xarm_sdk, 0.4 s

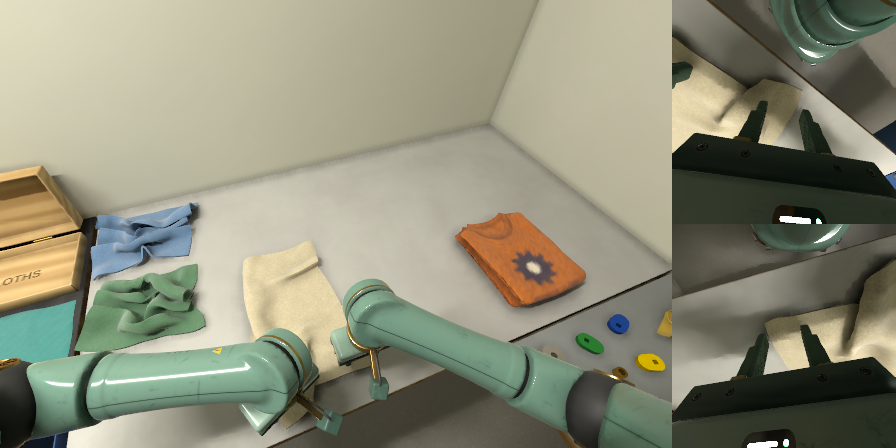R 328 -77 835, 7 1 -100, -25 97 0, 46. L 255 63 852, 5 4 -100, -63 77 0, 46. Base. Head -6 49. Camera 117 -8 1459, 66 -7 -75, -10 -100 0
right.set_servo_cartesian([327.9, -77.1, 835.1, -179.8, 4.4, -165.5])
right.set_gripper_position(353)
left.set_servo_cartesian([254.8, 63.5, 852.1, 179.7, 3.7, -140.7])
left.set_gripper_position(352)
base.move(0.0, 0.0, 0.0)
head.move(-5.7, 48.7)

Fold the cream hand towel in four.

right.set_servo_cartesian([328.0, -77.1, 835.1, -179.8, 4.4, -165.5])
left.set_servo_cartesian([254.3, 65.4, 851.7, 179.7, 3.7, -140.7])
base.move(0.2, 0.0, 0.0)
